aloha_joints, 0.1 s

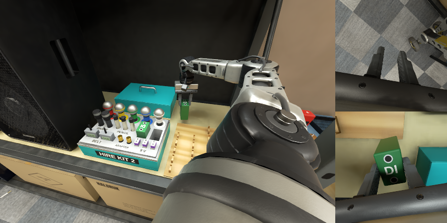R joints 103 93 -109 75 -90 84 40, 318 -629 960, -2 -1 -100, 85 53 -2, 42. L joints 91 115 -81 127 -77 86 -31, 263 420 1052, 19 -18 -97, -69 -73 0, 26. Torso joints 454. Base. Head -58 37. Camera 86 -75 1342, 42 -68 -60, -85 -53 0
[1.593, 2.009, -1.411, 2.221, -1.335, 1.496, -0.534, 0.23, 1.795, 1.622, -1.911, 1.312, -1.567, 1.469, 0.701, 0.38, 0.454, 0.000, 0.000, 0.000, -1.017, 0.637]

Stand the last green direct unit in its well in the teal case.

[1.593, 2.010, -1.413, 2.221, -1.335, 1.494, -0.537, 0.23, 1.818, 1.715, -1.822, 1.566, -1.608, 1.585, 0.986, 0.29, 0.454, 0.000, 0.000, 0.000, -1.015, 0.637]
